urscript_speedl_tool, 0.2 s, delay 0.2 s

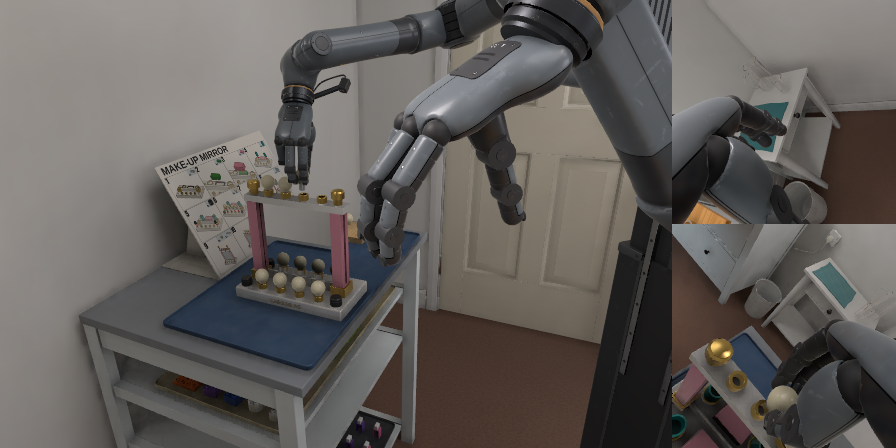R -77 282 945, 0 99 10, -20 10 -97, 19, tips 17 29 123, 25 64 124, 6 65 124, -14 43 56. L 79 147 354, 0 100 0, 96 0 28, 96, tips 17 13 122, 29 -106 123, 6 -107 125, -18 -107 121. Camera 1346, -2 38 92, 100 4 0

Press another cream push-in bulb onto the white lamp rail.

speedl(in_tool([0.004, 0.004, 0.014, 0.28, 0.02, -0.01]), a=5) # right
rq_move(246) # right
set_thumb([0.000, 0.000, 0.000]) # right
set_index([0.000, 0.000, 0.000]) # right
set_middle([0.000, 0.000, 0.000]) # right
set_ring([0.000, 0.000, 0.000]) # right
speedl(in_tool([0.000, 0.000, 0.000, 0.00, 0.00, 0.00]), a=5) # left
rq_move(0) # left
set_thumb([0.000, 0.000, 0.000]) # left
set_index([0.000, 0.000, 0.000]) # left
set_middle([0.000, 0.000, 0.000]) # left
set_ring([0.000, 0.000, 0.000]) # left
